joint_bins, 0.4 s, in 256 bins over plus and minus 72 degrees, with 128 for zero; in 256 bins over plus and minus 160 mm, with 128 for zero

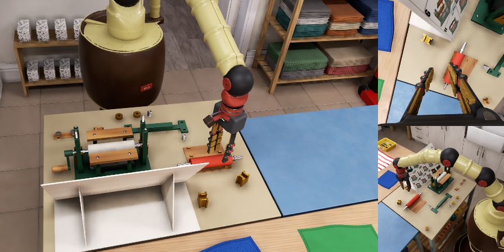R joints 8 43 17 59 -1 61 -98, 774 -111 149, -1 -1 -100, -100 -1 1, 42. Torso joints 288. Base. Camera 1307 -782 1017, -53 51 -68, 62 78 11

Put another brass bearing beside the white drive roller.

119 146 123 112 128 131 128 82 128 128 128 128
